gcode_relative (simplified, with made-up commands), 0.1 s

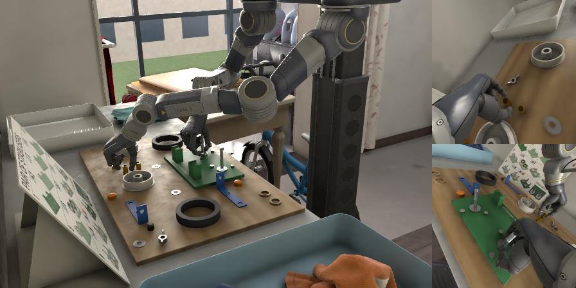R 383 -63 28, -11 22 -97, 87 50 2, 12, tips 17 27 107, 18 64 108, 6 44 67, -10 41 59, -21 40 54. L 637 -75 38, -11 -13 -98, -77 64 0, 16, tips 15 -25 124, 15 -68 126, 6 -44 74, -10 -40 66, -22 -39 59. Base. Camera 876 1076 555, -40 -84 -37, -90 44 -3

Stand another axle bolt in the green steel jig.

T1 G91 G1 X0.0 Y0.0 Z0.0 A0.0 B0.0 C0.0 S8.3
T2 G91 G1 X0.0 Y0.0 Z0.0 A0.0 B0.0 C0.0 S15.6
